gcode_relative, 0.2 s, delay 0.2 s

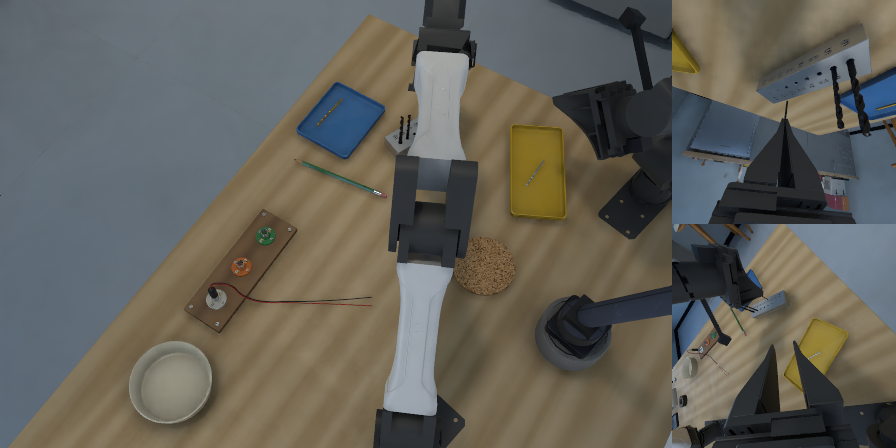R 225 -221 171, 68 20 -70, -16 -90 -41, 24. L 404 -148 80, 31 -47 -83, 84 55 0, 2. Camera -19 452 1018, 35 -30 -89, -70 -71 -4

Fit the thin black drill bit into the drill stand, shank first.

T2 G91 G1 X-2.4 Y-1.7 Z-2.7 A0.0 B0.0 C0.0 S0.0
